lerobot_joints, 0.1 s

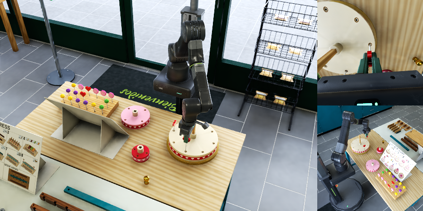R joints -34 52 70 -2 59 124, 585 271 157, 0 -4 -100, 100 2 0, 8. Torso joints 531. Base. Camera 1646 633 1346, -68 -33 -65, -43 90 -1
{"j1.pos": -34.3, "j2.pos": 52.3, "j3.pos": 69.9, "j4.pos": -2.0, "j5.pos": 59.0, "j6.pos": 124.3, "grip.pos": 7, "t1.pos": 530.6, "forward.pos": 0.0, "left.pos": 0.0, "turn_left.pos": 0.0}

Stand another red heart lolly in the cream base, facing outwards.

{"j1.pos": -34.3, "j2.pos": 53.3, "j3.pos": 70.3, "j4.pos": -2.1, "j5.pos": 57.3, "j6.pos": 124.5, "grip.pos": 0, "t1.pos": 530.6, "forward.pos": 0.0, "left.pos": -0.1, "turn_left.pos": 0.0}
